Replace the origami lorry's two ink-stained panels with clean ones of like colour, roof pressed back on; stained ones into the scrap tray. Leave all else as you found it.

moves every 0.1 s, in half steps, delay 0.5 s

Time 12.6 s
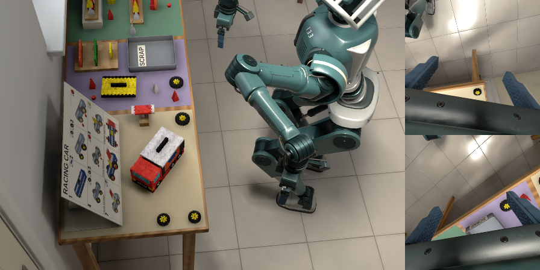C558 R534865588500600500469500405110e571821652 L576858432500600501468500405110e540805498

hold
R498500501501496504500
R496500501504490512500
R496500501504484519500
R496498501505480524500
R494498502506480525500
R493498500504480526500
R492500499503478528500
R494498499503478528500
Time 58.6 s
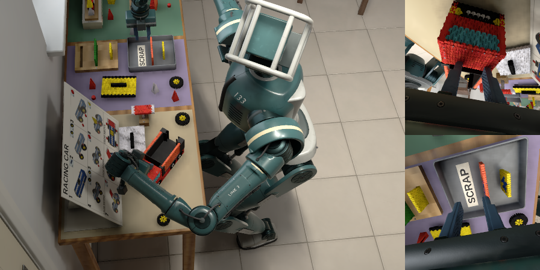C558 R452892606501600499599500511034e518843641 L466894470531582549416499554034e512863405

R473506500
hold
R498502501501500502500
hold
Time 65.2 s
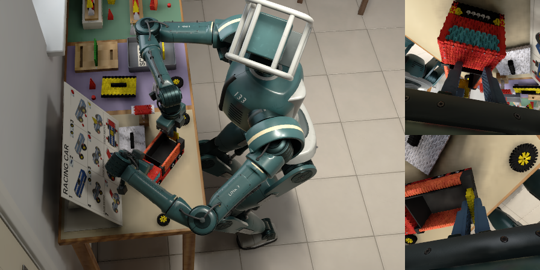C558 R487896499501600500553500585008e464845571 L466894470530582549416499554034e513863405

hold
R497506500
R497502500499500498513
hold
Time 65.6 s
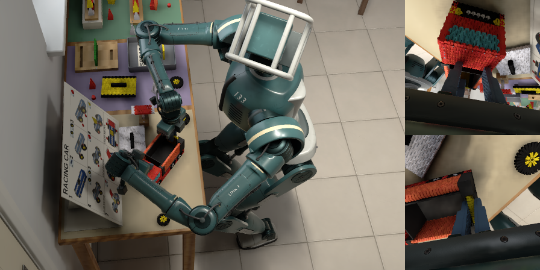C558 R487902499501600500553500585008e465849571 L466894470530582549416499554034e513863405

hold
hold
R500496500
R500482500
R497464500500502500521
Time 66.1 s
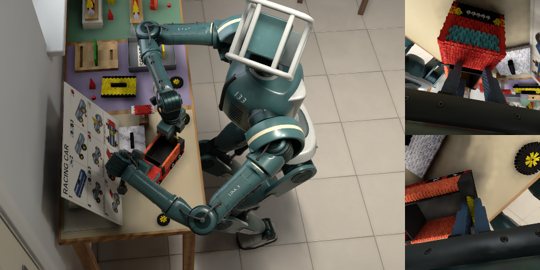C558 R487902499501600500553500585010e465849571 L466894470530582549416499554034e513863405

R490444500500508500500
R478436501500516500500
R461456504500526500500
R446484504500534500500
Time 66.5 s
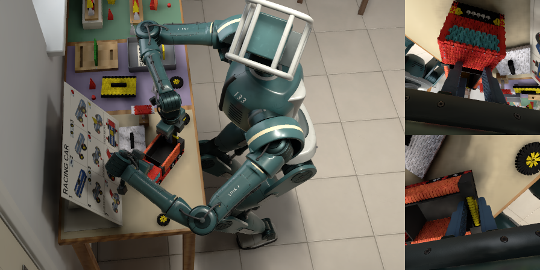C558 R487902499501600499553500585021e465849572 L466894470531582549416499554034e513863405

R442502505502540499500
R442506505503540500500
R442508505501540502500e500494510
R442508505500540500500
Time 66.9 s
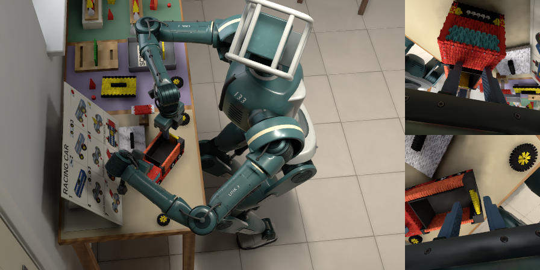C558 R485892499501600499558500582041e465844572 L466894470530582549416499554034e513863405

R441508504500540500500
R441512504500538500500
R442514505501538502500
R445516506501538502500
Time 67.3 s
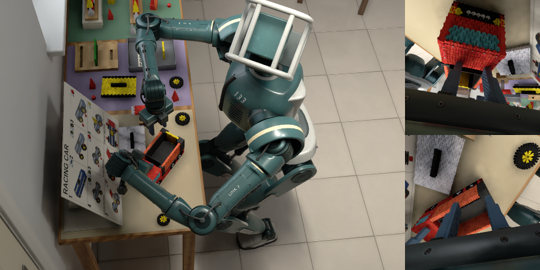C558 R474890500501600500577500563042e465843575 L466894470531582549416499554034e513863405

R451514504500534500500
R460512502500528500500
R477506502500516500500
R493504500
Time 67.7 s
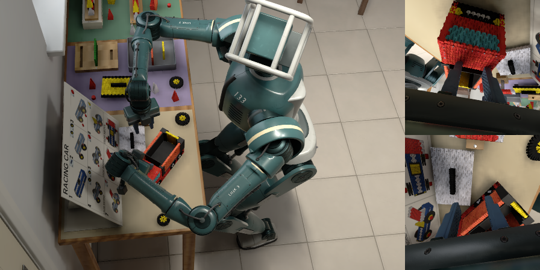C558 R462892501501600500592499539042e465843576 L466894470531582549416499554034e513863405

hold
hold
hold
hold
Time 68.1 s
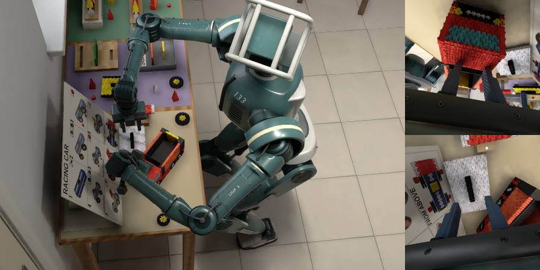C558 R451894502501600500599499513042e465844576 L466894470531582549416499554034e513863405

R499514498
R499530498
R502548499
R502558499
R502560499e502522499
R500556500501500502468
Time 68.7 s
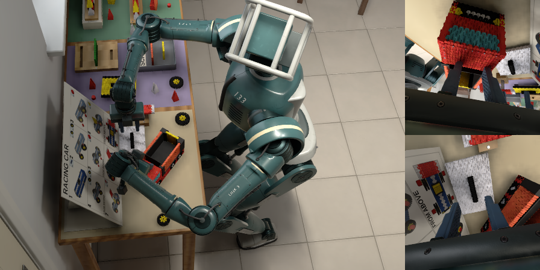C558 R450895502500600500599500512042e465844576 L466894470531582549416499554034e513863405

R500544500
R500532500
R498516501
hold
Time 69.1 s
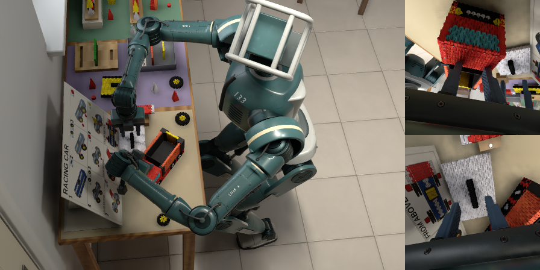C558 R451903502501600500599499512042e465849576 L466894470531582549416499554034e513863405

hold
hold
R499484498500500500496
R499462498
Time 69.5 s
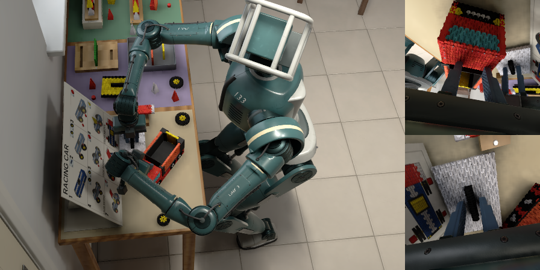C558 R451913502500600501599500512020e465853576 L466894470531582549416499554034e513863405

R499434498
R500412500499500498500
R502400499
R503404498500504500500e498448497 Le500502500
